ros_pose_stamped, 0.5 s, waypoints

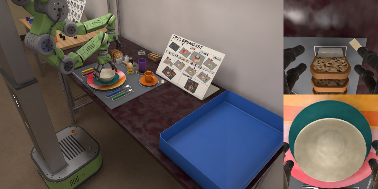R 368 -140 56, 0 0 -100, -100 0 0, 126, tips 18 -79 144, 18 79 144, -18 79 144, -18 -79 144. L 615 91 64, 0 0 -100, 100 -9 0, 92, tips 18 54 146, 18 -54 146, -18 -54 146, -18 54 146. Base. Camera -337 -1214 823, 56 57 -60, 71 -70 0
right_pose: {position: {x: 0.3684, y: -0.1401, z: 0.0561}, orientation: {x: -0.707, y: 0.707, z: 0.001, w: 0.001}}
right_gripper: {position: 0.1261}
right_thumb: {thumb_x: 0.0184, thumb_y: -0.0790, thumb_z: 0.1440}
right_index: {index_x: 0.0184, index_y: 0.0789, index_z: 0.1437}
right_middle: {middle_x: -0.0184, middle_y: 0.0789, middle_z: 0.1437}
right_ring: {ring_x: -0.0184, ring_y: -0.0789, ring_z: 0.1437}
left_pose: {position: {x: 0.6153, y: 0.0907, z: 0.0645}, orientation: {x: 0.738, y: 0.674, z: 0.001, w: 0.000}}
left_gripper: {position: 0.0923}
left_thumb: {thumb_x: 0.0184, thumb_y: 0.0544, thumb_z: 0.1465}
left_index: {index_x: 0.0184, index_y: -0.0540, index_z: 0.1465}
left_middle: {middle_x: -0.0184, middle_y: -0.0540, middle_z: 0.1465}
left_ring: {ring_x: -0.0184, ring_y: 0.0540, ring_z: 0.1465}
base: {forward: 0.0000, left: 0.0000, turn_left: 0.000}

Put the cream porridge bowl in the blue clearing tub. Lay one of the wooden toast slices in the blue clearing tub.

right_pose: {position: {x: 0.3683, y: -0.1399, z: 0.0564}, orientation: {x: -0.707, y: 0.707, z: 0.001, w: 0.001}}
right_thumb: {thumb_x: 0.0184, thumb_y: -0.0730, thumb_z: 0.1460}
right_index: {index_x: 0.0184, index_y: 0.0759, index_z: 0.1452}
right_middle: {middle_x: -0.0184, middle_y: 0.0759, middle_z: 0.1452}
right_ring: {ring_x: -0.0184, ring_y: -0.0759, ring_z: 0.1452}
left_pose: {position: {x: 0.6164, y: 0.0920, z: 0.0646}, orientation: {x: 0.738, y: 0.674, z: 0.001, w: 0.001}}
left_gripper: {position: 0.0869}
left_thumb: {thumb_x: 0.0184, thumb_y: 0.0484, thumb_z: 0.1465}
left_index: {index_x: 0.0184, index_y: -0.0500, index_z: 0.1465}
left_middle: {middle_x: -0.0184, middle_y: -0.0500, middle_z: 0.1465}
left_ring: {ring_x: -0.0184, ring_y: 0.0500, ring_z: 0.1465}
